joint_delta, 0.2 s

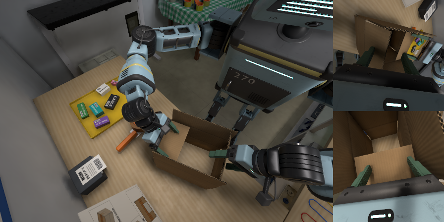R joints 115 45 -101 85 -50 68 110, 532 -174 208, -11 59 -80, 98 18 0, 100. L joints 107 29 -76 97 -83 70 77, 510 11 276, 9 -55 -83, 15 -82 55, 75. Torso joints 464. Base. Camera 709 -77 782, -43 -29 -85, -56 83 0

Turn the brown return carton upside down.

R506495491504485499512500 L543414475405500562503526 B500500500
